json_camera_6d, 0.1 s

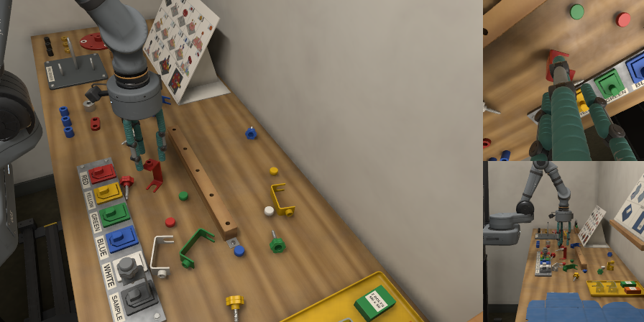R -218 -11 821, -4 73 69, 60 57 -57, 49. Base. Camera 672, 4 -73 -69
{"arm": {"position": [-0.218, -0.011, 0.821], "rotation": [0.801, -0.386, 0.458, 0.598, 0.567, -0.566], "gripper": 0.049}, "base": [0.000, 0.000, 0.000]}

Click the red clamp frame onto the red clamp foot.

{"arm": {"position": [-0.219, -0.003, 0.830], "rotation": [0.802, -0.385, 0.457, 0.596, 0.569, -0.567], "gripper": 0.029}, "base": [0.000, 0.000, 0.000]}
